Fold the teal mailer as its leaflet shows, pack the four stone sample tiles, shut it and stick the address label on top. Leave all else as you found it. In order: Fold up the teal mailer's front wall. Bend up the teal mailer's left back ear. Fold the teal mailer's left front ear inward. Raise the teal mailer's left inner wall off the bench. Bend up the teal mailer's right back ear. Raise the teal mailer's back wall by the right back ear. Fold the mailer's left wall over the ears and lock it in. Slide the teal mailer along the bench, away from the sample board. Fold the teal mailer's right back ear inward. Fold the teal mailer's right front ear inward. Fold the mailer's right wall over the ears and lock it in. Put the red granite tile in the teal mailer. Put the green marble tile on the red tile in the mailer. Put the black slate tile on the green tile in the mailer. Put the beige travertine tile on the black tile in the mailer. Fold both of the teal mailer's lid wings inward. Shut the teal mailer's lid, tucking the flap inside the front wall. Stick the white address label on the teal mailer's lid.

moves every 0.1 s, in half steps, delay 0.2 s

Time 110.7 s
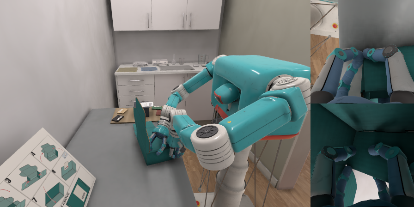C524 R498626405464559428570465437035t500478623i522500623m500526624r462500626e541591512 L522635411498600501444499417003t500511619i504500617m500494618r486500621e536566340

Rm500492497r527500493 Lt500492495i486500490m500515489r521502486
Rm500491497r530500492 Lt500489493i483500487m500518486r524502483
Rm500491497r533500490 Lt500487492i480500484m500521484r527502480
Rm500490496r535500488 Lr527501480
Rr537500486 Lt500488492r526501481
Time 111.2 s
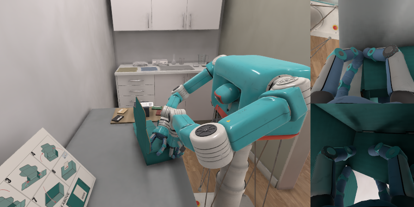C524 R498626405464558427570465437035t500478623i522500623m500526624r462500626e542591512 L522635411498600500444499417004t500511619i504500617m500494618r486500620e536566341

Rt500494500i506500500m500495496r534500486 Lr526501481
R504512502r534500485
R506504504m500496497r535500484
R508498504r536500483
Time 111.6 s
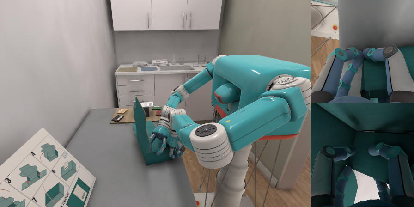C524 R498626405464558427569465437039t500474623i526500623m500526623r464500625e542591512 L522635411498600500444499417003t500511619i504500617m500494618r486500620e536566341

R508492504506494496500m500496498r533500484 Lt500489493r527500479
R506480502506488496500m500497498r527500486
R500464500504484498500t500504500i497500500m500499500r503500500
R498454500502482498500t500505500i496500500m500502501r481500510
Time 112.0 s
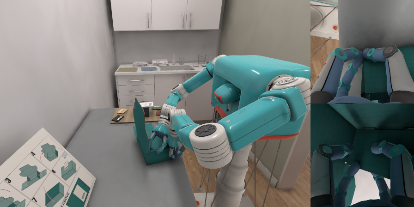C524 R498624406468561428571465439040t500472623i528500623m500525622r495500611e539588513 L522635411498600500444499417003t500510618i504500617m500494618r486500620e536566341

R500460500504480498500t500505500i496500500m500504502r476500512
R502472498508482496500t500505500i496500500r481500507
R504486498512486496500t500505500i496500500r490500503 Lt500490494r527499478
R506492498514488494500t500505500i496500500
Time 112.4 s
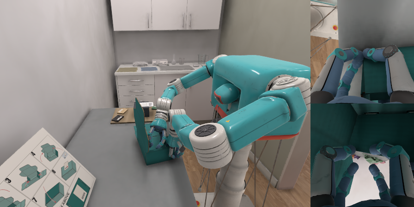C524 R498616406478564426578466448036t500477623i524500623m500527623r476500622e533578513 L522635411498600499444499417003t500510618i504500617m500494618r486500620e536566341

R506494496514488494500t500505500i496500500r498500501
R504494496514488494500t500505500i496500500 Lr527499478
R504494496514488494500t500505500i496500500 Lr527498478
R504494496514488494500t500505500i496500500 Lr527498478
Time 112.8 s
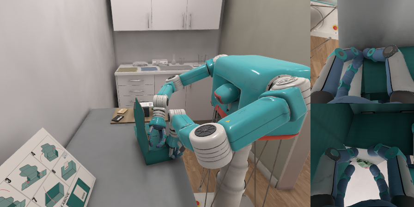C524 R499615406488572432581468451031t500484623i520500623m500528623r472500623e531572510 L522635411498600499444499417003t500510618i504500617m500494618r487500620e536566341

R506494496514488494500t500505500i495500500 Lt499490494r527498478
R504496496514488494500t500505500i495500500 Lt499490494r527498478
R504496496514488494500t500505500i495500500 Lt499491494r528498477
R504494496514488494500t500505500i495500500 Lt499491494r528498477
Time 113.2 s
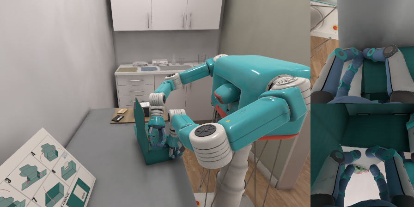C524 R500615405497579439584469456025t500490623i515500623m500528623r471500623e529568504 L522635411498600499444499417003t500510618i504500617m500494618r487500620e536566341

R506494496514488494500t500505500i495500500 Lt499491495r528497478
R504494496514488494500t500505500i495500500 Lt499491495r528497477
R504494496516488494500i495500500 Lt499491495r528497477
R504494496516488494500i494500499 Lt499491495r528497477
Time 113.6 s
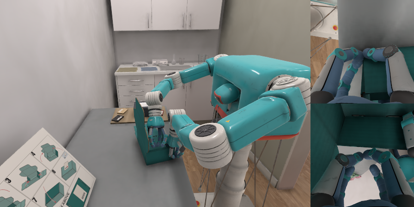C524 R501615404506585448587470460019t500495624i510500624m500528623r471500623e529564497 L522635411498600499444499417003t500511619i504500617m500494618r487500620e536566341

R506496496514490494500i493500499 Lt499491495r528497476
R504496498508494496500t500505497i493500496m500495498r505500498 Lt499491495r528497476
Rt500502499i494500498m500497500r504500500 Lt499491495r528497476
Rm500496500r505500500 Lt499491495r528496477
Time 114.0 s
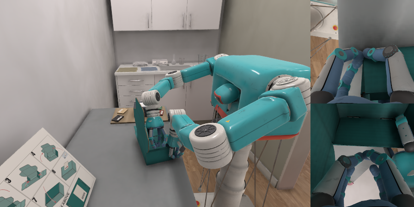C524 R502614404513589457588470464018t500496624i509500625m500527623r472500623e529561490 L522635411498600499444499417003t500511619i504500617m500494618r487500620e536566341

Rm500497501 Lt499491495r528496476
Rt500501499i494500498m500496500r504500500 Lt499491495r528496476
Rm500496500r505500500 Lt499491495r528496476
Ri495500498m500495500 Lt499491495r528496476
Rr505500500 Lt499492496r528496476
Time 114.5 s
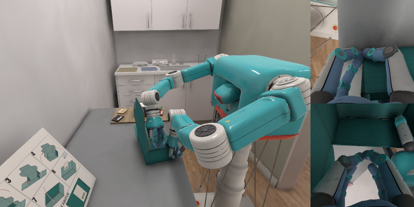C524 R502614404513589457588470464014t500495624i509500625m500522623r477500623e529561490 L522635411498600499444498417003t500511619i504500617m500494618r487500620e536566341

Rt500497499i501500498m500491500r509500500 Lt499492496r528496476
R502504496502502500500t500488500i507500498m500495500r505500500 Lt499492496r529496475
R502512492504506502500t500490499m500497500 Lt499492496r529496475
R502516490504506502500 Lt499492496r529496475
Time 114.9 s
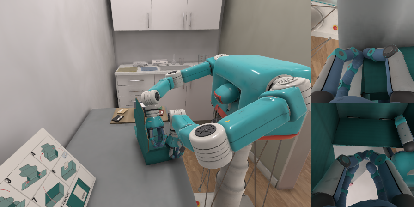C524 R501614404513589457588470464009t500494624i509500625m500516623r484500623e529561490 L522635411498600499444498417003t500511619i504500617m500494618r487500620e536566341

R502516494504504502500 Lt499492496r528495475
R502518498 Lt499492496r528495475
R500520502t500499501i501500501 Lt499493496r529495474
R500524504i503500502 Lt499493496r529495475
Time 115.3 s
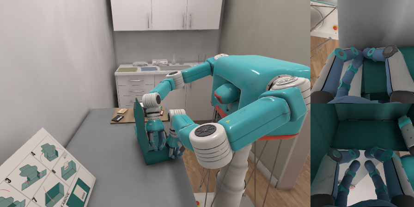C524 R502618402510591459587472460015t500486622i513500622m500515623r486500623e530562488 L522635411498600499444498417003t500511619i504500617m500494618r487500620e536566341

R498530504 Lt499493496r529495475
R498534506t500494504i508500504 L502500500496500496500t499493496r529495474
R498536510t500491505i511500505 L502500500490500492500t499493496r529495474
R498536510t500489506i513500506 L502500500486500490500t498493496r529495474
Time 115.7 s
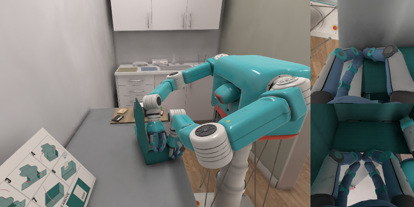C524 R502619402510590458587472460009t500492620i507500619m500515623r486500623e530563487 L522635411498600499444498417003t500511619i504500617m500494618r487500620e536566341

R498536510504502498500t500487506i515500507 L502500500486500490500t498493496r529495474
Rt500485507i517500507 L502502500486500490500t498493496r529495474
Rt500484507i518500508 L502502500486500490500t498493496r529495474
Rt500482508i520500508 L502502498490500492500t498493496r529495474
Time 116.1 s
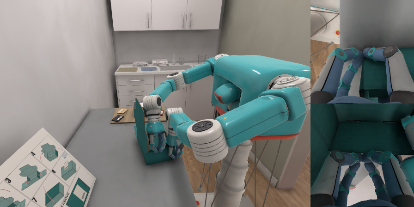C524 R502619402510590458587472460009t500493619i507500619m500515623r486500623e530563487 L522635411504599490445494417004t500511619i504500617m500494618r486500620e534565347

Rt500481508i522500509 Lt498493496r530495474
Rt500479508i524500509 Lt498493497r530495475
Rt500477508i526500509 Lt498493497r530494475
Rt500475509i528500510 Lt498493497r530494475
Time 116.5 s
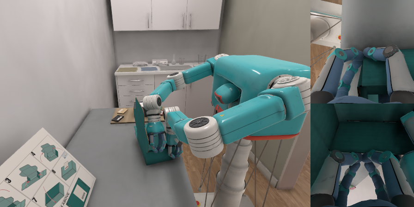C524 R502619402510590458587472460009t500492620i507500619m500515623r486500623e530563487 L522635411507599485445492417004t500512620i504500617m500494618r486500620e533565349

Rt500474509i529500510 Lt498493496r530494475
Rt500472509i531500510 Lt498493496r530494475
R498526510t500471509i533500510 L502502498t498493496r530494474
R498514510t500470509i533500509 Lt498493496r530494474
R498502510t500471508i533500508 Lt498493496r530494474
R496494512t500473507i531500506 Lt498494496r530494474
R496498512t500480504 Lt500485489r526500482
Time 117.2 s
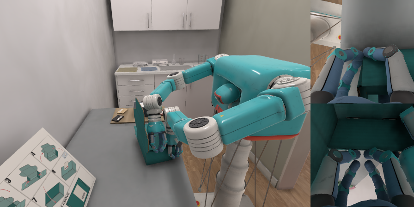C524 R502618401510591459587472460021t500481625i518500625m500515623r486500623e530562487 L522635411507599485445492417005t500512620i504500617m500494618r486500619e533565349

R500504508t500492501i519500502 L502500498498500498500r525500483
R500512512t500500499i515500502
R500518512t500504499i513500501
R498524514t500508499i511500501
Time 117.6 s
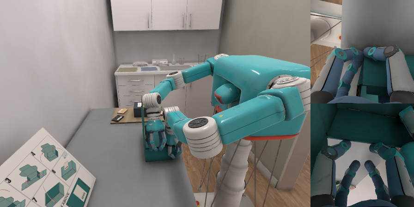C524 R502617402510590459587472460035t500467628i525500627m500515623r486500623e530562488 L522635411508599485444492418005t500512619i504500617m500494618r486500619e533565349

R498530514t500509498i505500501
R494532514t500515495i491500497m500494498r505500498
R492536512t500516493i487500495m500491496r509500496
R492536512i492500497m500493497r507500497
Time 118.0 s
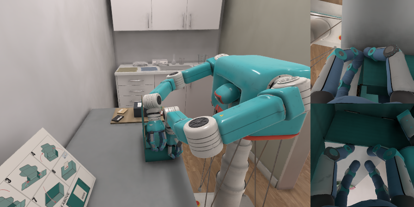C524 R502619403511591459587471459022t500479625i515500623m500514623r486500623e530563488 L522635411508599485444492418005t500512619i504500617m500494618r486500620e533565349

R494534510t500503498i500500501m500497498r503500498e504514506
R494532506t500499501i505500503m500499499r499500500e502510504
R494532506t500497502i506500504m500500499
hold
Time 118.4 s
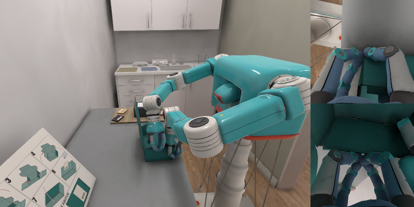C524 R502620404511591459587472459006t500490620i503500617m500510621r491500620e530563488 L522635411508599485444492417005t500512619i504500617m500494618r486500620e533565349

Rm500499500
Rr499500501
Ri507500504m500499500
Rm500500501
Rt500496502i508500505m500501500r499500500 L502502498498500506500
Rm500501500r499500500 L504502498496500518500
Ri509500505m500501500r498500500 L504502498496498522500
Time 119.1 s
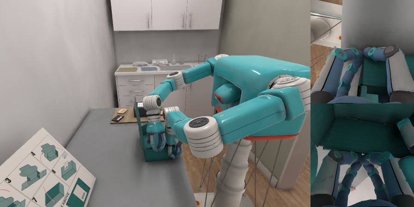C524 R502620404510591460587472459007t500490620i504500617m500511622r490500621e530563488 L522635411507599485444491417005t500512619i504500617m500494618r486500620e533565349

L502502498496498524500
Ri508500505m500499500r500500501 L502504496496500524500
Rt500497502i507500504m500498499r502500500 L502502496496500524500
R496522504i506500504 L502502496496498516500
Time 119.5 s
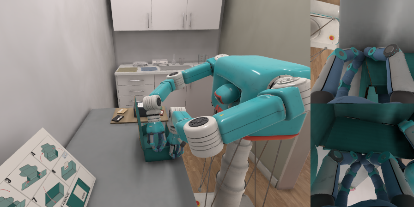C524 R502620404510591460587472459008t500490620i504500617m500512622r488500621e530563488 L522635411490598483447480418006t500513619i504500617m500494618r487500620e533565349

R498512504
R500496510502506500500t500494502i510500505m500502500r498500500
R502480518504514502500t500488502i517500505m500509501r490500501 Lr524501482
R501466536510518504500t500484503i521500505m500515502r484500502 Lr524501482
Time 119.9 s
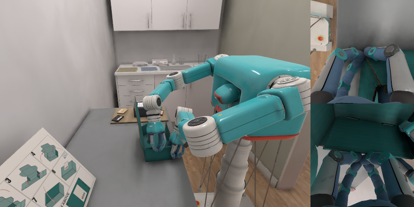C524 R502620404510591460587472459008t500490620i504500617m500511621r490500622e529563489 L522636411481597482449475418006t500513620i504500617m500494618r487500620e532565350

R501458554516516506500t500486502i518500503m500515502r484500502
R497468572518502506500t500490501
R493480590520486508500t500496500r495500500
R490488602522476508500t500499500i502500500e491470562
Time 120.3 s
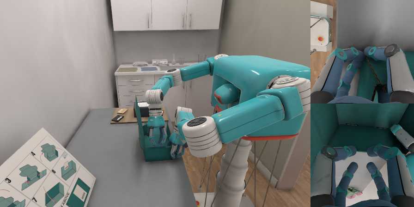C524 R502614413503595468582479447037t500474623i524500623m500524623r476500623e526557499 L522635411481597482449474418006t500514620i504500617m500494618r488500619e532565350

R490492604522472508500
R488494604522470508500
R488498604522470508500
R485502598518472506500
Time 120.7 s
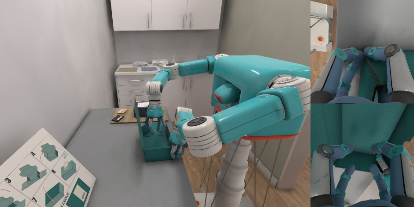C524 R499612435501599483592492461042t500472623i528500623m500528624r473500623e525551513 L522635411481596481449474418006t500514620i504500617m500494618r488500619e533565350

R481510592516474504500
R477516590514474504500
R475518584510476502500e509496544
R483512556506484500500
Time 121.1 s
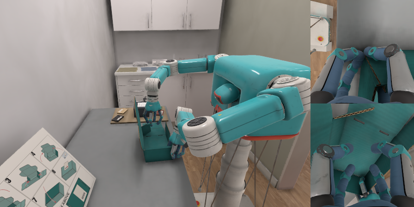C524 R495614457499600496598501480042t500472623i528500623m500528624r473500623e527549525 L522635411481596481449474418006t500514620i504500617m500494618r488500619e533565350

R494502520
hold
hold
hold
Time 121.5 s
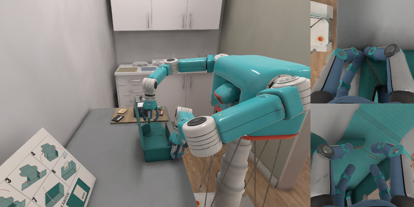C524 R492616466499600500599501490042t500472623i528500623m500528624r473500623e528549529 L522635411481596481449474418006t500514620i504500617m500494618r488500619e533565350

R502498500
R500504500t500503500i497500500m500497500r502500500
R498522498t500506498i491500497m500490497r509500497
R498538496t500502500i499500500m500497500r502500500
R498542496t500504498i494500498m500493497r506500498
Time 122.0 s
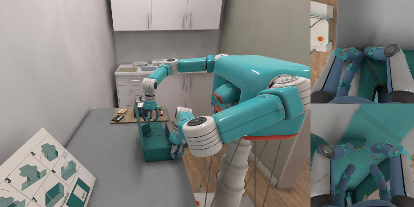C524 R491618466498600500599502490037t500475623i525500623m500525623r475500623e528550528 L522635411481596481449474418006t500514620i504500617m500494618r488500619e533565350

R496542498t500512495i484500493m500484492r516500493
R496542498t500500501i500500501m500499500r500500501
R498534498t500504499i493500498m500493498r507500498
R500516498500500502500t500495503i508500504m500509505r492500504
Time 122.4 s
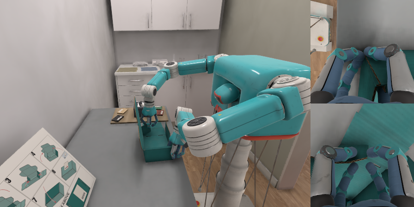C524 R491628465499600500599501490017t500483620i515500619m500513618r486500619e528556526 L522635411481596481449474418006t500514620i504500617m500494618r488500619e533565350

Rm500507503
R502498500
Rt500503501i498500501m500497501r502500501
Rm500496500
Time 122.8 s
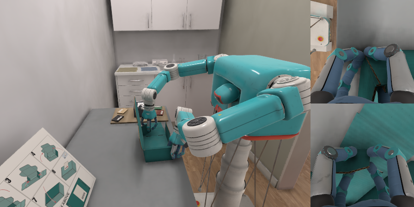C524 R491630465498600499599502490029t500478623i521500623m500521623r479500623e528557525 L522635411481596481449474418006t500514620i504500617m500494618r488500619e533565350

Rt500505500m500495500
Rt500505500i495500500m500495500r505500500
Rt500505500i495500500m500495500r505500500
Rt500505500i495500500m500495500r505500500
